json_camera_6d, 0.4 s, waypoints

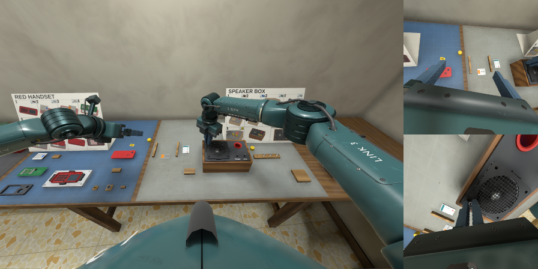R 30 32 650, -2 74 68, 73 48 -49, 8. L -297 -13 531, 19 6 98, 97 15 -20, 110. Base. Head 0 43. Camera 570, 0 -73 -68
{"right": {"position": [0.030, 0.032, 0.650], "rotation": [0.684, -0.481, 0.548, 0.729, 0.476, -0.492], "gripper": 0.008}, "left": {"position": [-0.297, -0.013, 0.531], "rotation": [0.159, -0.987, 0.030, 0.969, 0.150, -0.198], "gripper": 0.110}, "base": [0.000, 0.000, 0.000], "head": [0.001, 0.751]}

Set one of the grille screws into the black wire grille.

{"right": {"position": [0.034, 0.034, 0.653], "rotation": [0.996, 0.070, -0.062, -0.093, 0.670, -0.737], "gripper": 0.000}, "left": {"position": [-0.296, -0.014, 0.532], "rotation": [0.159, -0.987, 0.031, 0.969, 0.150, -0.198], "gripper": 0.110}, "base": [0.000, 0.000, 0.000], "head": [0.001, 0.751]}
